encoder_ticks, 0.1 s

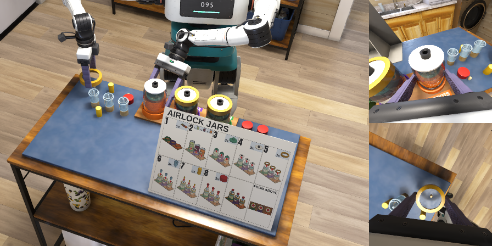R joints 122 103 -116 125 -92 98 -65, 291 -445 74, 0 1 -100, -100 2 0, 89. L joints 99 -9 -111 112 38 -74 109, 405 -171 79, 67 -38 -64, -50 -87 0, 89. Torso joints 378. Base. Camera 1689 -67 1318, -69 0 -73, -4 100 4
3432,3219,729,3471,998,3160,1304,89,3180,1945,783,3325,2478,1200,3287,89,378,0,0,2048

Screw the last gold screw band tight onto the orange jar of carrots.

3453,3146,787,3477,1077,3207,1268,76,3180,1945,783,3325,2478,1200,3287,76,378,0,0,2048
